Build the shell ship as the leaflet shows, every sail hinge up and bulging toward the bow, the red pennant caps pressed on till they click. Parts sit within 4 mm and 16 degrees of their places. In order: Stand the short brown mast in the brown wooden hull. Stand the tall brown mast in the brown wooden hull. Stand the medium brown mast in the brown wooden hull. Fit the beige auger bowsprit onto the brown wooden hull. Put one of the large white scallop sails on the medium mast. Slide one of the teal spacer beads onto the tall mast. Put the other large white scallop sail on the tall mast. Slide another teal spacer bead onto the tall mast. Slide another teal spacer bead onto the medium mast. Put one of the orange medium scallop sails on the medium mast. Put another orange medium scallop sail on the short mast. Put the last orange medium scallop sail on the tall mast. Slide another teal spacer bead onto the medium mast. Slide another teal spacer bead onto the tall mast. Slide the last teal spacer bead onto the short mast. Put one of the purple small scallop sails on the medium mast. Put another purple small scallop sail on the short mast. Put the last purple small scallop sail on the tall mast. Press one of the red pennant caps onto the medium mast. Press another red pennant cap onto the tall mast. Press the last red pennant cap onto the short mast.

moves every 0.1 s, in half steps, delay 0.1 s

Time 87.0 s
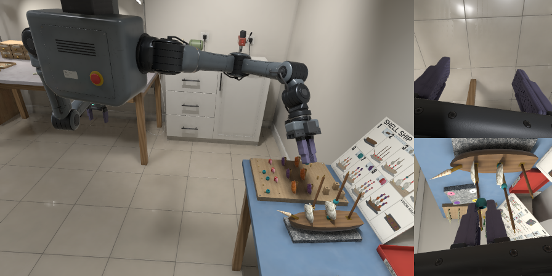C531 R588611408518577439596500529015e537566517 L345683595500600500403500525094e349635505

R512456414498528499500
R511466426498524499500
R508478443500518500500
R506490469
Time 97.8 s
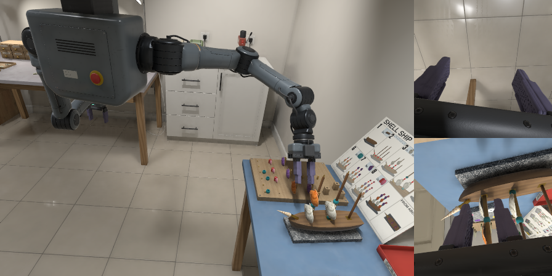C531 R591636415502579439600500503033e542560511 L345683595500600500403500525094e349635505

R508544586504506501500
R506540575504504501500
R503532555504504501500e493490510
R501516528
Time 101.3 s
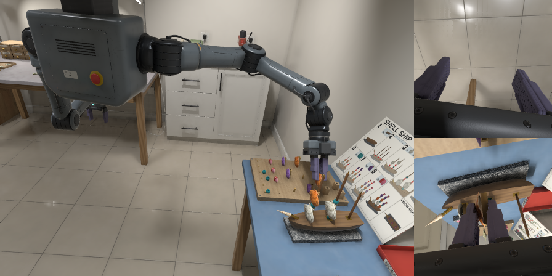C531 R606633416502582443600500503017e547556503 L345683595500600500403500525094e349635505

R552450431500492500500
R553450433
R551454436
R544462445
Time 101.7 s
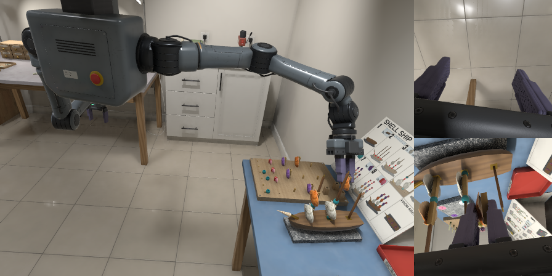C531 R617622401504582443600500507017e553551486 L345683595500600500403500525094e349635505

R536472459
R520486477
hold
hold
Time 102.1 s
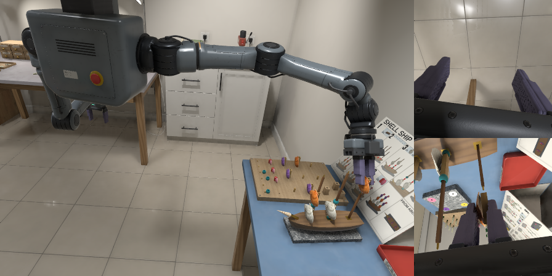C531 R623617393504582443600500507017e556548471 L345683595500600500403500525094e349635505

hold
R503504502493498500507
R502510504486498499500
R499524504
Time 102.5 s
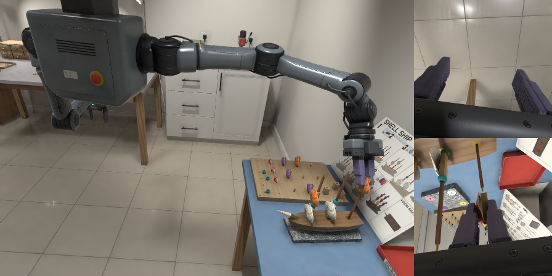C531 R624618393505580440600500508017e555549473 L345683595500600500403500525094e349635505

R499540502
R500564497
R501586498
R499596502500500500507
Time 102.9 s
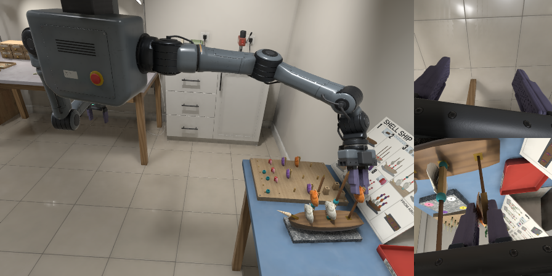C531 R624629393505578438600500508018e555555474 L345683595500600500403500525094e349635505

R499592502
R502560501
R502528501501498498515
R502512501
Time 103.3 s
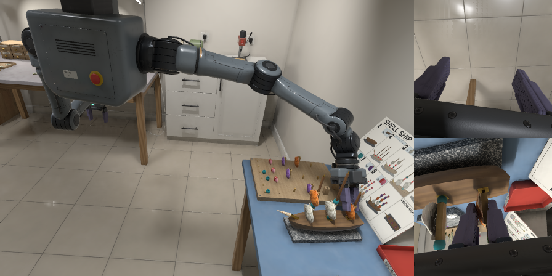C531 R624646393505578438600500508025e555563469 L345683595500600500403500525094e349635505

R500506503500500500500
hold
hold
hold
R499496532
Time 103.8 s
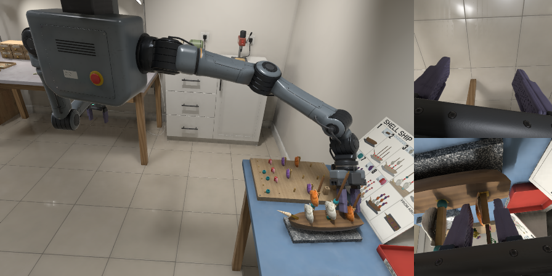C531 R624647394505578438600500508033e555564469 L345683595500600500403500525094e349635505

R495492566
R490490593500502500500e491480581
R485488599500504500500
R485490599497506500500
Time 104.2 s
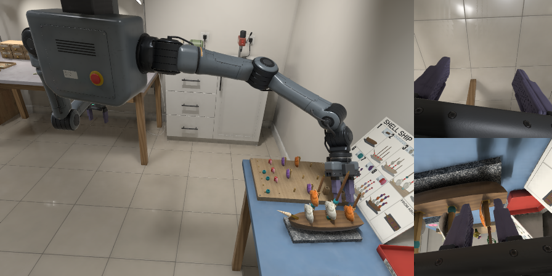C531 R623645406505578438600500507033e554562481 L345683595500600500403500525094e349635505

R485492599
R483496602500504500500
R482498604500504500500
R481498601499504502500
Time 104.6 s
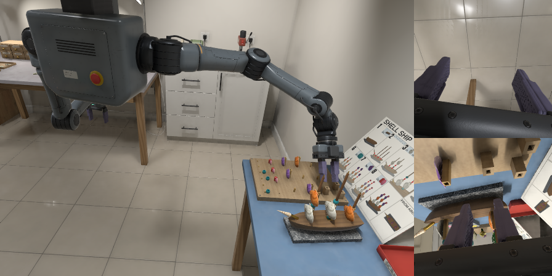C531 R619643429503578437600499504033e549558498 L345683595500600500403500525094e349635505

R481498601499504502500
R480500600499506502500
R480504600
R477508600500504500500
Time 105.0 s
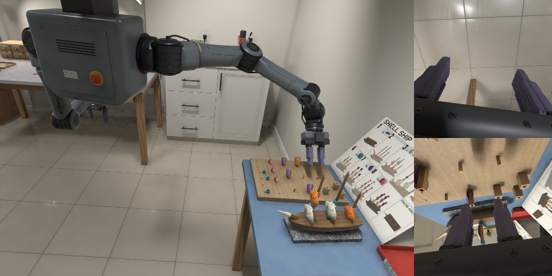C531 R615643452501577436600500501033e544555509 L345683595500600500403500525094e349635505

R475512596500504500500
R477516583500504500500
R482516564
R489510534
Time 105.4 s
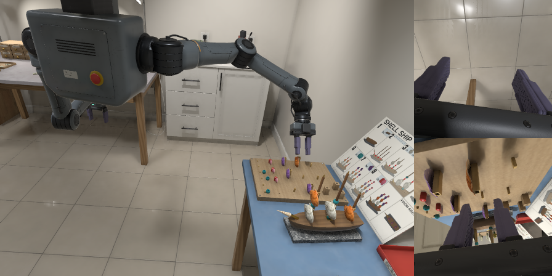C531 R610645473499577436600500498033e539554517 L345683595500600500403500525094e349635505

hold
hold
hold
R500500500
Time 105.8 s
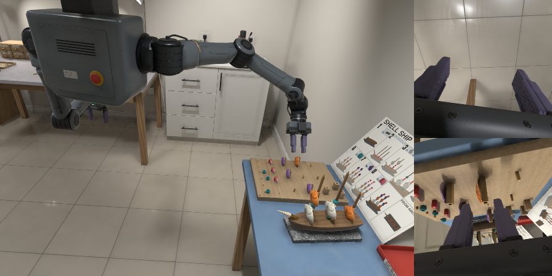C531 R609647478499577436600500498033e538555518 L345683595500600500403500525094e349635505

hold
hold
R500502500
hold
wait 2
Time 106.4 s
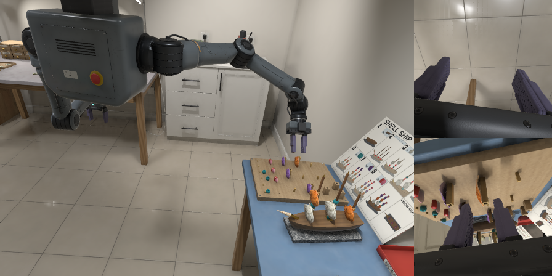C531 R609647478499577436600500498033e538555518 L345683595500600500403500525094e349635505

R499520494
R500542487497502500500
R499548484
R500542487500500500467
